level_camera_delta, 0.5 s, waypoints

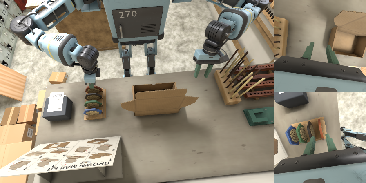R -264 702 424, -21 98 -2, -10 0 99, 34. L 285 643 423, -7 93 -36, -99 -10 -6, 40. Base. Camera 840, -3 89 46, 100 4 0

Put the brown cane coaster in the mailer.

R484559500500501500500 L499501500500500500500 B500500500
